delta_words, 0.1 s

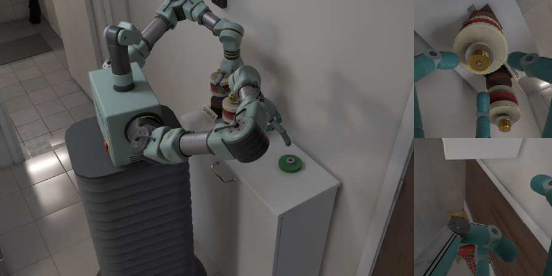R 191 988 1195, 42 91 5, 90 -42 12, 91, tips 0 27 98, 58 33 147, -58 33 147. L 76 1057 1562, 3 100 1, -89 3 -45, 62, tips 0 39 140, 33 -20 140, -34 -19 141. Base. Camera 1307, -1 64 77, 100 2 0

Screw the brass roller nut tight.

R left 1 open 1t500500500i500500500m499500500 L left 39 up 39 near 12 tipaway 3 cw 6 tipright 6 open 1t500500500i500500500m500500500
